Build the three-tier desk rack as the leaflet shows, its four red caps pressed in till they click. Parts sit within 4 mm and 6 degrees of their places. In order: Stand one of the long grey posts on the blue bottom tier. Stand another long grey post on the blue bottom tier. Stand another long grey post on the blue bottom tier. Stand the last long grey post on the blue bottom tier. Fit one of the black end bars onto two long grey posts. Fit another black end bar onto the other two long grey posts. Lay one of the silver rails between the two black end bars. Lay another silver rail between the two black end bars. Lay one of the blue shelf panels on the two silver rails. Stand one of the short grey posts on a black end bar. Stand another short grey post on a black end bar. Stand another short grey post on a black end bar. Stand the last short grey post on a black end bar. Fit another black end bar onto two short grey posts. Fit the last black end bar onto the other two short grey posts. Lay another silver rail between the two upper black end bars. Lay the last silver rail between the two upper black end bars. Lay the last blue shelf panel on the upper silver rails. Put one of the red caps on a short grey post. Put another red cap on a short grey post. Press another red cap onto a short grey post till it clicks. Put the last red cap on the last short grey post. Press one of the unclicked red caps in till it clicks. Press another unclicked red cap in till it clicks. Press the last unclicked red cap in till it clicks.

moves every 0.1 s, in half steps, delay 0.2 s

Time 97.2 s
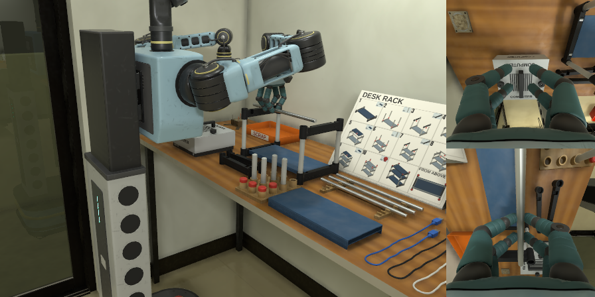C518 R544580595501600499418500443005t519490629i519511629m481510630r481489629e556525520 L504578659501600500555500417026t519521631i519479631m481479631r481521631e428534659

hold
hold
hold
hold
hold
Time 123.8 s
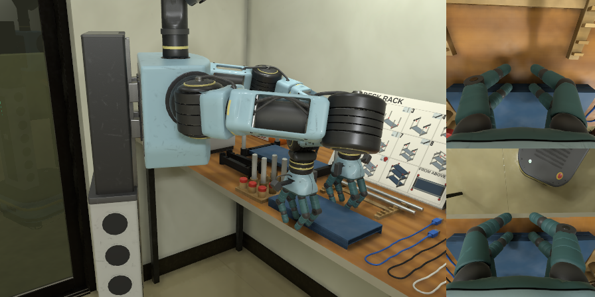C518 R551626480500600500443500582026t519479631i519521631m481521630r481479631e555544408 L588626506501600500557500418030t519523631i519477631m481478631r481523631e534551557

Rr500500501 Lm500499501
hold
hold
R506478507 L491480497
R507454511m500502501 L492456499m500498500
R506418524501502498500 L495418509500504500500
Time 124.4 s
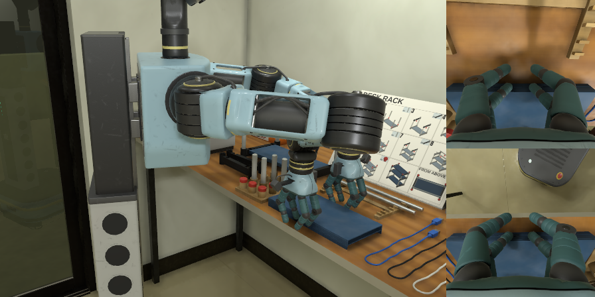C518 R551626480500600500443500582026t519479631i519521631m481521631r481478631e556544408 L588626506501600500557499418030t519523631i519477631m481478631r481523631e534551557

R505390538501504498500e504446523 L494390521499506502500
R505376551501506498500 L495376530499508502500
R505378555501506498500 L496380535499508502500
R505396549501506498500r500499500 L495400530
R505420538 L494424521r500501501
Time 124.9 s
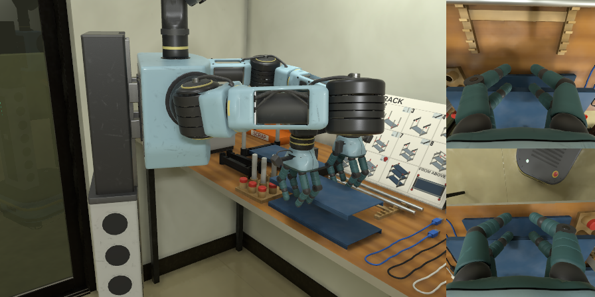C518 R551610485500600500445500583026t519479631i519521631m481522632r481479631e556538410 L589609510501600500555500416030t519523631i519477631m481477631r481523631e534544562

R506450525 L492452510499504502500
hold
Rr500499499 L491488497
Lr500501500
R505494504501502498500m500500499
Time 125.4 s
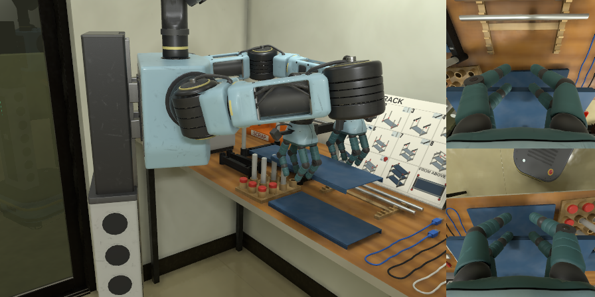C518 R551598490500600499447500585026t519479631i519521631m481522632r481479631e556532415 L589598514501600500553500415030t519523631i519477631m481476631r481522631e533537566

hold
R505496504
Lm500500501r500502500
R505490504e501492503 L489492494m500500501e501490498
R505476504e501478503 L489478494m500500501e501476498
R504458506r500499501e501460503 L489458494m500499500e501458498
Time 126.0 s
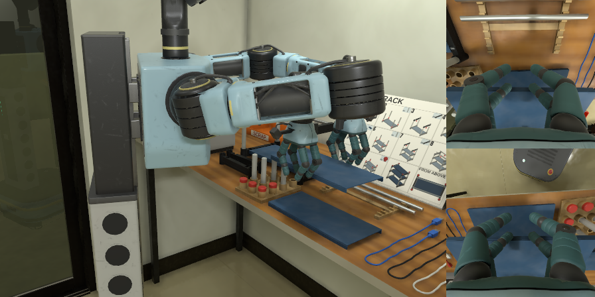C518 R551597490500600499447500585026t519479631i519521631m481521631r481478630e556531415 L589597514501600500553500415030t519523631i519477631m481477631r481523631e533537566

R504440506m500501501e499446502 L489442494m500499499e501446498
R504428506e499440502 L489430494e499440497
R505430504e500440500 L489432494e501442498
R507434505e500440500 L489434494e501442498
R507436505e499440502 L491438495r500501500e501442498
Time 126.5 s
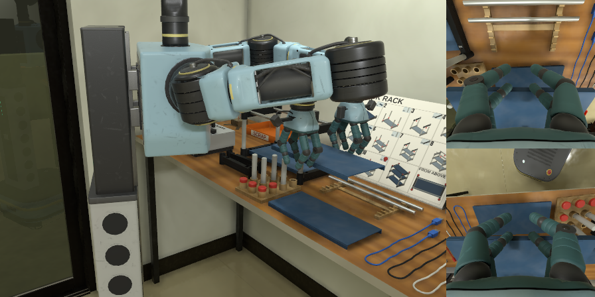C518 R551588490500600499447500585026t519479631i519521631m481521631r481478631e556524415 L589588514501600500553500415030t519523631i519477631m481477631r481523631e533529566

R507440505e501444503 L491444495e501444498
R505440504e501444503 L489442494e501444498
R505442504e501444503 L489444494e501444498
R505448504e501446503 L489450494e501448498
R504464506e503458503 L489466494e501460498
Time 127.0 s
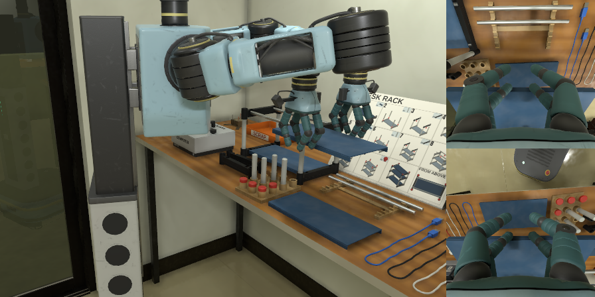C518 R551577490500600499447500585026t519479631i519521631m481521631r481478631e556513415 L590576514501600500553500415030t519523631i519477631m481477631r481523631e532518566

Lr500500499
Rm500501500 Lm500498501
hold
Lr500501500
Lr500501501
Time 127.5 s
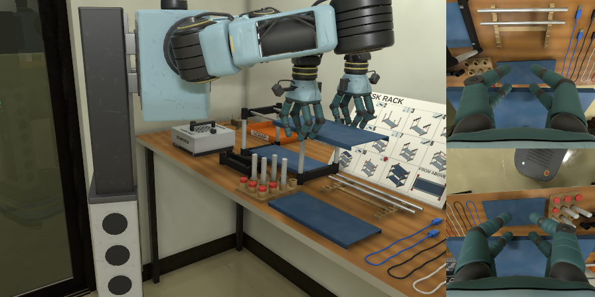C518 R551572490500600499447500585026t519479631i519521631m481521631r481478631e557505415 L590571514501600500553500415030t519523631i519477631m481477631r481523630e533510566

Lm500499500
hold
B501504503
B504515510
B508529519
B511543528
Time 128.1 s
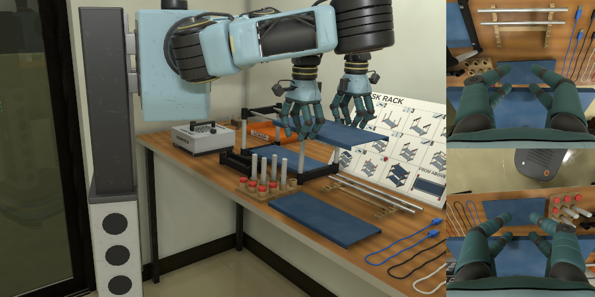C518 R551572490500600500447500585026t519479631i519521631m481521631r481478631e557505416 L590571514501600500553500415030t519523631i519477631m481477631r481523631e532510566

B514553535
B515559539
B515559539
R503494497503500499500 B514555537
Rr500500499 B512548532
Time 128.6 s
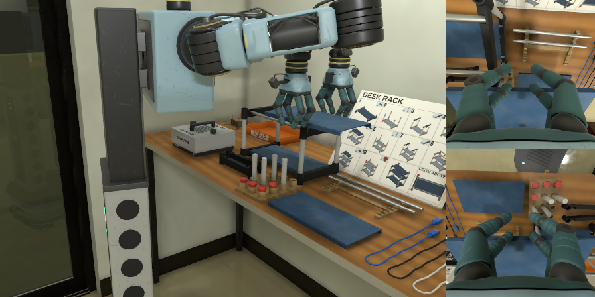C518 R551572523500600499439501579026t519479631i519521631m481521631r481478631e564505450 L587571551501600500561499421030t519523631i519477631m481477631r481523631e524510597

B509537524
B506523515
hold
Rr500499500
R508498495
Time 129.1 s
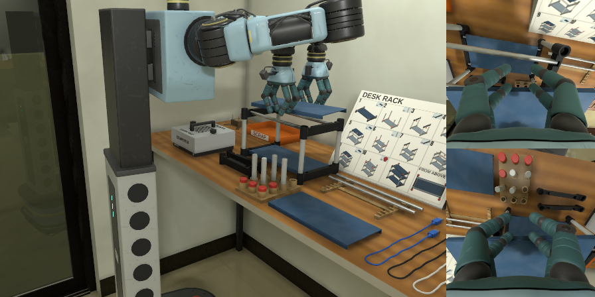C518 R546571556500600499431501572026t519479631i519521631m481522631r481479630e568505482 L579571587501600500569499428030t519523631i519477631m481477631r481523631e513510625

Rr500499501
hold
Rm500501499
hold
hold
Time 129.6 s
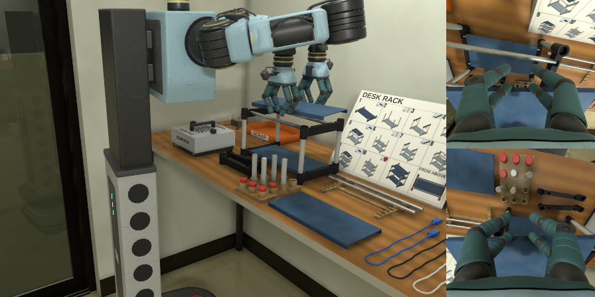C518 R547571554499600500431500572026t519479631i519521631m481522631r481479631e568505482 L580571586501600500569500428030t519523631i519477631m481477631r481523631e513510625

Rm500501500
Lm500499500
hold
Rm500501501
hold
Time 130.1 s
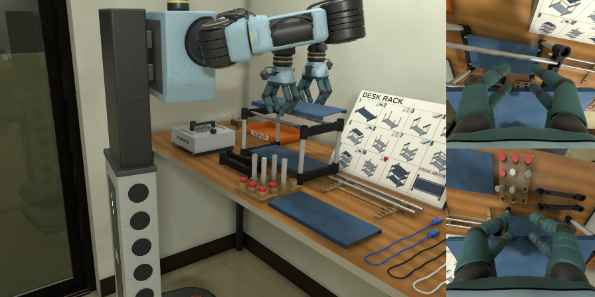C518 R547571555500600500431500572026t519479631i519521631m481522630r481479631e568505482 L580571586501600500569500428030t519523631i519477631m481477631r481523631e513510625

Rm500500501 L490498492
R501498515501502498500 L491500501
R498504533501506498500 L490506516497504501500r500501500
R496512564501510498500 L492516540499510502500
R492522597503514499500r500499500 L492526567499516502500
